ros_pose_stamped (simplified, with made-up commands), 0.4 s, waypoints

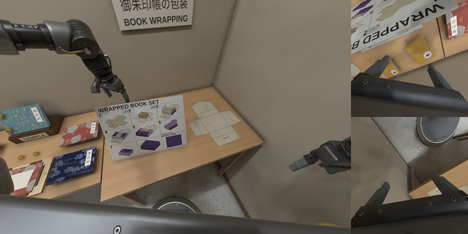R 291 -449 1047, 0 0 -100, 0 100 0, 110. L 585 341 1067, 13 0 -99, 28 96 3, 102. Camera 128 5 1463, 65 5 -75, 7 -100 0
right_pose: {position: {x: 0.2908, y: -0.4490, z: 1.0475}, orientation: {x: 0.000, y: -1.000, z: 0.000, w: 0.000}}
right_gripper: {position: 0.1100}
left_pose: {position: {x: 0.5847, y: 0.3411, z: 1.0667}, orientation: {x: 0.145, y: 0.987, z: 0.008, w: 0.066}}
left_gripper: {position: 0.1020}

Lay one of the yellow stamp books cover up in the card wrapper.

right_pose: {position: {x: 0.2906, y: -0.4487, z: 1.0477}, orientation: {x: 0.000, y: -1.000, z: 0.000, w: 0.000}}
left_pose: {position: {x: 0.6083, y: 0.3763, z: 1.0486}, orientation: {x: 0.319, y: 0.935, z: 0.015, w: 0.153}}
left_gripper: {position: 0.0930}
